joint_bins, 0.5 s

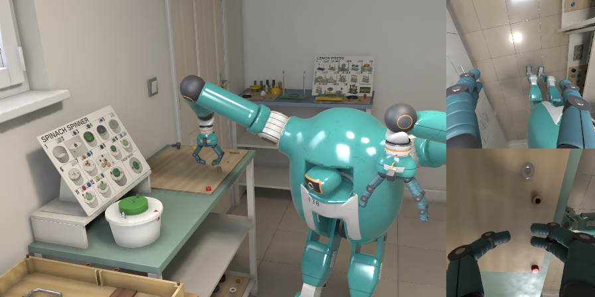R joints 145 77 92 117 69 56 -88, -27 -596 61, -2 0 -100, -33 94 1, 29, tips 0 -24 130, 12 22 131, -12 22 131. L joints 110 87 -57 117 -64 105 -28, 391 260 234, 0 0 -100, 0 -100 0, 126, tips 0 75 145, 12 -74 147, -12 -74 147. Torso joints 433. Base. Camera 1474 478 775, -79 -52 -33, -54 84 -5

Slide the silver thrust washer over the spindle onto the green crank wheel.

130 180 106 96 138 138 98 59 128 128 128 128 128 128 128 128 128 128 128 128 128 128 128 128 255 128 128 128 128 128 128 128 128 128 128 128 128 128
